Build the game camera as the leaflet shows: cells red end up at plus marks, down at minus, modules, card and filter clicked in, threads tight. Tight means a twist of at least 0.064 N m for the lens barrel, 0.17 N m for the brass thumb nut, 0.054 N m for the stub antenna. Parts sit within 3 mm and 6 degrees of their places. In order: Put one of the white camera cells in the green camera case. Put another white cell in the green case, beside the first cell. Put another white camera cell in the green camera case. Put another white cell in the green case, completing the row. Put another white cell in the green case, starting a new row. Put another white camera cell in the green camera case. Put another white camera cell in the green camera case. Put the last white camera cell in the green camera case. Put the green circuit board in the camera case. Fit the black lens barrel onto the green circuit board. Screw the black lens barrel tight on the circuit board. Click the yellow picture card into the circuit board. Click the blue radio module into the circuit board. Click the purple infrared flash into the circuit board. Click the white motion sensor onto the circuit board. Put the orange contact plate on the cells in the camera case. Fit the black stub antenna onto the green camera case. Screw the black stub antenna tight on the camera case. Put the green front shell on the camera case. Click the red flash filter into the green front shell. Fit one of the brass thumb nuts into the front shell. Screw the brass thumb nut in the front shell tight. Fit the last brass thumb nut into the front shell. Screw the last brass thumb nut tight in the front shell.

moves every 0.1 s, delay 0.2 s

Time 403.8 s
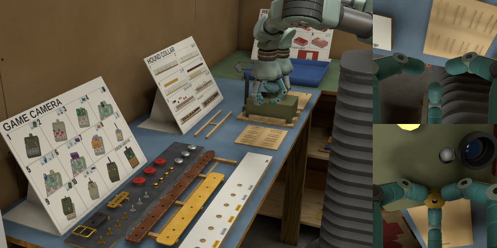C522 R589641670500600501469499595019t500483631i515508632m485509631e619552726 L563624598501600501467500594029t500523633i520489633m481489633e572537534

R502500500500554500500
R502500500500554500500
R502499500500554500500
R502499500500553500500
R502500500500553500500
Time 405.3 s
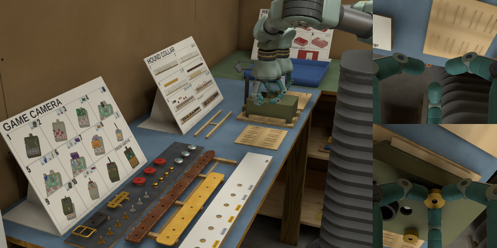C522 R589641670500600500584500446019t500482631i515508631m485508631e622571731 L563624598501600501467500594029t500523633i520489633m481489633e572537534

R501500500500553500500
R501500500499553500500
R501499500500554500500
R501499500500554501500
R501500500500554500500
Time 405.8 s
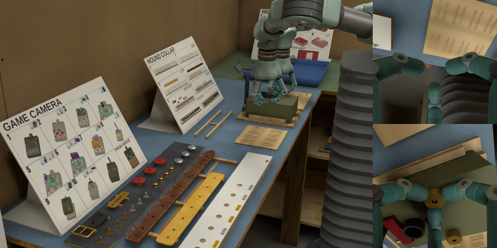C522 R589641670500600500518500402019t500482631i515508631m485508631e624579731 L563624598501600501467500594029t500523633i520489633m481489633e572537534

R501500500500552500500
R501500500500548500500
R501499500500533501500
R501499501500517501500
hold
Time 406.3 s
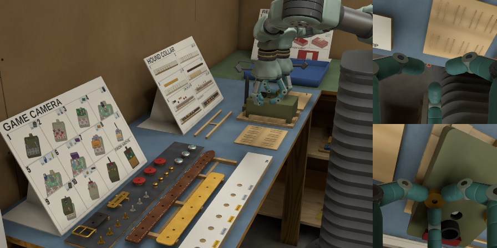C522 R589641670500600500442500419019t500483631i515509631m484508631e625587730 L563624598501600501467500594029t500523633i520489633m481489633e572537534

hold
hold
Rt500504498i494497497m505496497
R501499501500498500500t500501500i499500500m501499500
R501499501500493500500t500499500i501501500m499501500
R501499500500485500500t500497500i502501500m498501500
